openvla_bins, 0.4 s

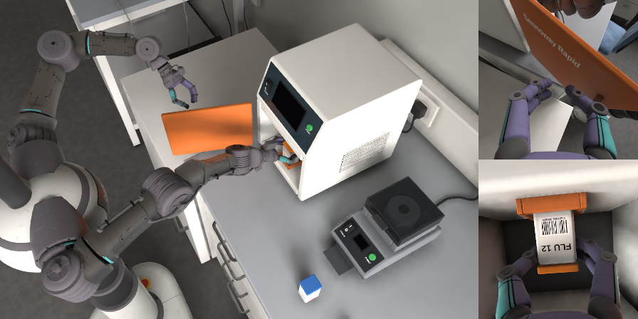R 138 -29 1124, 83 -17 54, -48 -71 52, 36, tips 0 -25 95, 8 23 97, -8 23 97. L -133 -154 1123, 56 77 31, -64 64 -42, 15, tips 0 14 96, 8 -12 96, -8 -12 96. Camera 988, -5 -57 -82

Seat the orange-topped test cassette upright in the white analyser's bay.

128 128 128 128 128 128 170 128 118 128 128 136 128 128 136 128 128 128 128 128 128 128 46 128 128 128 128 128 128 128 128 128
